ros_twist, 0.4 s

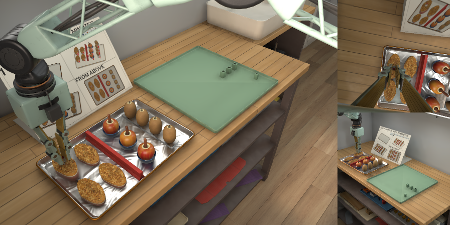R 846 621 77, 0 0 -100, 5 -100 0, 11. Camera 211 810 728, 54 -53 -65, -71 -71 -1

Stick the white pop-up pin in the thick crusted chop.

twist: {linear: {x: 0.000, y: 0.000, z: -0.024}, angular: {x: 0.00, y: 0.00, z: 0.00}}
gripper: {position: 0.007}
